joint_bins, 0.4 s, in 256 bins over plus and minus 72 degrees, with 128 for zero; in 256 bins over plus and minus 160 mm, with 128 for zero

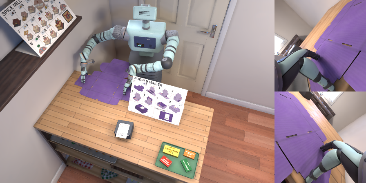R joints -18 56 26 114 79 -71 23, 363 -505 903, 6 0 -100, 100 -2 6, 81, tips 13 -13 102, 18 89 104, 3 89 105. L joints 96 19 -98 100 63 -76 120, 442 -101 904, 6 -2 -100, -93 36 -6, 81, tips 12 11 103, 17 -90 104, 3 -90 105. Torso joints 270. Base. Camera 1622 237 2446, -60 -13 -79, -17 98 -3

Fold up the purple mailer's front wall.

135 131 124 122 129 128 127 255 128 129 128 128 128 128 128 128 128 128 127 129 122 128 132 122 255 128 128 128 128 128 128 128 128 128 128 128 128 128
